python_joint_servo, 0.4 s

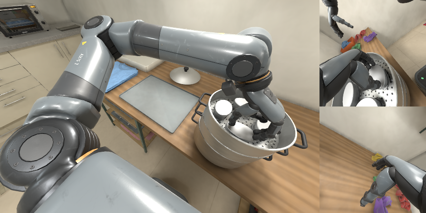R joints 81 138 -63 116 -77 71 -152, 398 -441 310, 1 0 -100, 90 -43 1, 96, tips 17 -13 122, 29 106 123, 6 107 125, -18 107 121. L joints 97 52 -67 124 111 -54 -4, 383 -106 220, 1 0 -100, 11 99 0, 49, tips 17 -13 123, 27 -80 125, 6 -79 124, -13 -40 67. Torso joints 572. Base. Camera 116 39 504, 57 32 -75, 49 -87 0
right.servo_j([1.405, 2.414, -1.105, 2.027, -1.337, 1.240, -2.648])
right.gripper.move(0.096)
right.move_thumb(0.017, -0.013, 0.122)
right.move_index(0.029, 0.106, 0.123)
right.move_middle(0.006, 0.107, 0.125)
right.move_ring(-0.018, 0.107, 0.121)
left.servo_j([1.690, 0.913, -1.176, 2.163, 1.942, -0.946, -0.068])
left.gripper.move(0.049)
left.move_thumb(0.017, -0.013, 0.123)
left.move_index(0.027, -0.080, 0.125)
left.move_middle(0.006, -0.079, 0.124)
left.move_ring(-0.013, -0.040, 0.067)
torso.move(0.572)
base.move(0.000, 0.000, 0.000)

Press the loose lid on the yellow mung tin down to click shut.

right.servo_j([1.401, 2.403, -1.103, 2.017, -1.340, 1.241, -2.647])
left.servo_j([1.674, 0.898, -1.208, 2.164, 1.911, -0.936, -0.064])
left.move_thumb(0.017, -0.014, 0.123)
left.move_middle(0.006, -0.080, 0.124)
left.move_ring(-0.013, -0.040, 0.066)
torso.move(0.571)
